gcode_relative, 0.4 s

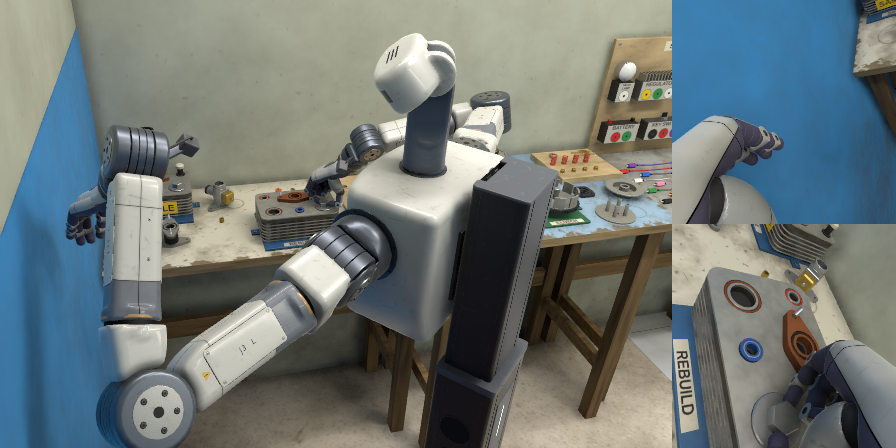R 456 -288 81, 0 0 -100, 99 16 0, 13, tips 17 26 107, 18 63 108, 6 44 74, -10 40 66, -21 39 60. L 366 389 339, 0 0 -100, -100 4 0, 96, tips 15 12 123, 21 -106 124, 4 -106 125, -13 -107 122, -28 -104 102. Base. Camera -361 863 879, 48 -71 -52, -82 -58 3

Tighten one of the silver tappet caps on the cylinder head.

T1 G91 G1 X-0.4 Y0.1 Z0.0 A0.1 B0.1 C-3.4 S0.0
T1 M100 (thumb) 2.7 23.7 -11.3
T1 M100 (index) 4.5 -17.7 -11.4
T1 M100 (middle) 0.0 0.1 -3.8
T1 M100 (ring) 0.0 0.0 -3.2
T1 M100 (little) 0.5 0.0 -2.6
